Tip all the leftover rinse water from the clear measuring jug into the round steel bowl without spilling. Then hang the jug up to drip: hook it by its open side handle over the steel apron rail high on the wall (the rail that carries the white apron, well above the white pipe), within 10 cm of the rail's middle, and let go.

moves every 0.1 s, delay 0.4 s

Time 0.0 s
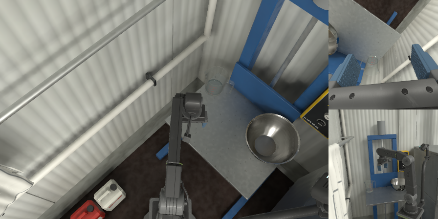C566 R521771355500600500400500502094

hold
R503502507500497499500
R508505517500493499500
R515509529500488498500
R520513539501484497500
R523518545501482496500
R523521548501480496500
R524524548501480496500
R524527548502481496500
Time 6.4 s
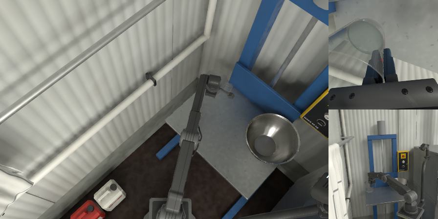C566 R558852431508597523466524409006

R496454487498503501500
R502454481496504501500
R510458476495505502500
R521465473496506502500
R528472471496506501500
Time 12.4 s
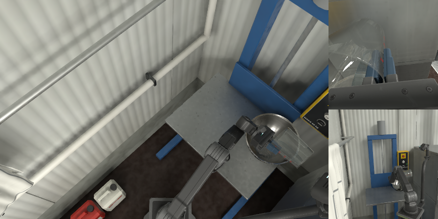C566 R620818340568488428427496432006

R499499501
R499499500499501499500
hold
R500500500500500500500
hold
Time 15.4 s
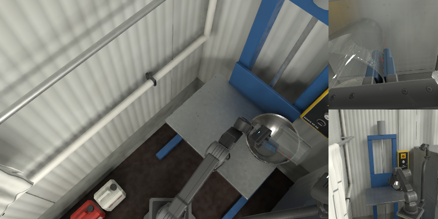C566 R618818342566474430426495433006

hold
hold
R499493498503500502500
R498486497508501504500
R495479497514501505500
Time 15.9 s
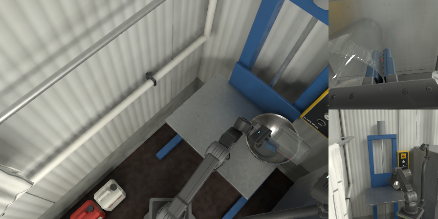C566 R618818342566474430426495433006

R491476496519501505500
R488474496524501504500
R485474497527501502500
R483477499528502500500
R483480501528503498500
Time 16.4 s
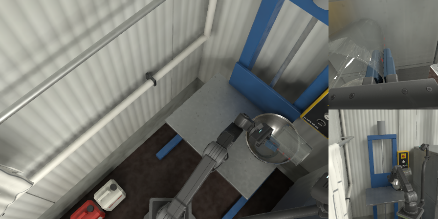C566 R617811341567489426426500433006

R482482503528504497500
R481483504528505497500
R481485505527506497500
R481486506527507497500
R480487507527508497500
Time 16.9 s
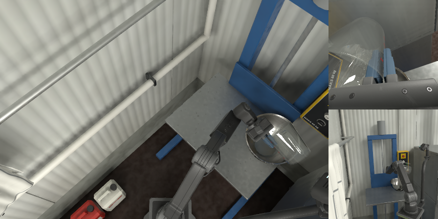C566 R608799340564527428424532444006

R479487509527508497500
R478487510526509497500
R477487510526510498500
R477487511526511499500
R477486512526511500500
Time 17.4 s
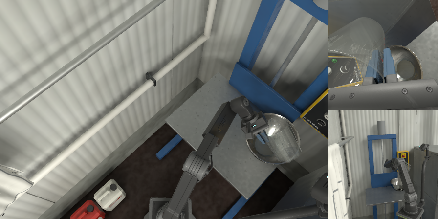C566 R598792344559557443421557477006

R476486513525512501500
R475485512525513502500
R474485513525513503500
R473484513524513503500
R472483513523514505500
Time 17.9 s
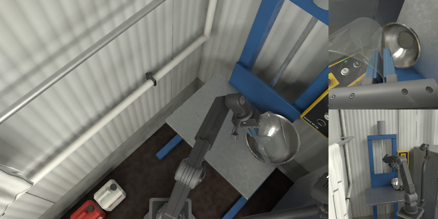C566 R586785350551578465423560522006

R471482514523514506500
R470481514523515508500
R469480513522515509500
R469479512521515511500
R468478512520514512500
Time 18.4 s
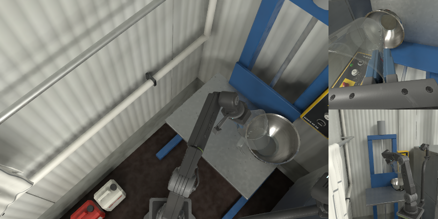C566 R571777357540591493431535564006

R466477511519514513500
R465475510519515515500
R464474509518515517500
R464473508516514518500
R463472507515513519500
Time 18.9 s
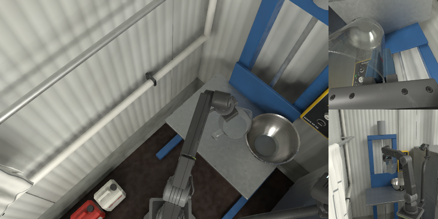C566 R555766364525595521450494587006

R462471506514513520500
R461469503512512522500
R460468501511511523500
R460467499510511524500
R459466498508510525500
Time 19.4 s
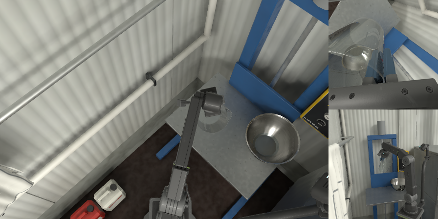C566 R535752369504588547483454587006

R459466496506508526500
R458465493505507527500
R458464490503506528500
R459464488501505528500
R459464486499504528500
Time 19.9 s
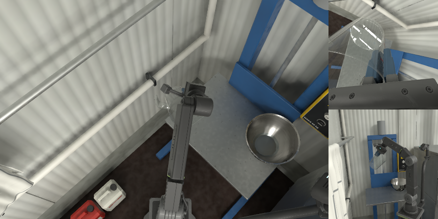C566 R514734370480574564524441577006

R458464485498502528500
R458464484496501528500
R459464483494500528500
R461467485493498525500
R463472490493498521500
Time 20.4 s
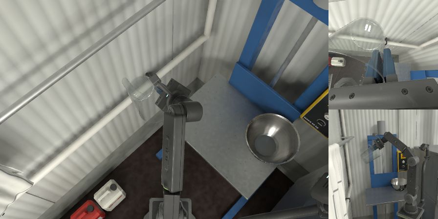C566 R491715364453554570558460571006

R470481498495498515500
R479489503497499509500
R489495504
hold
hold
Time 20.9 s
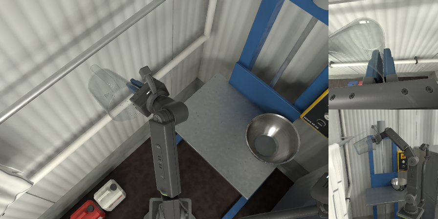C566 R470698358432536564568495574006

hold
R500500500
hold
R500500500500499501500
hold
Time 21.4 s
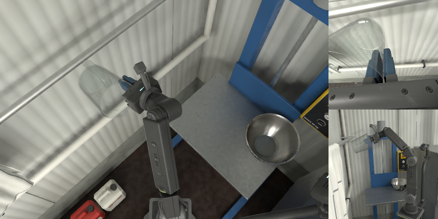C566 R466697359430533564567500574006

hold
hold
hold
hold
hold
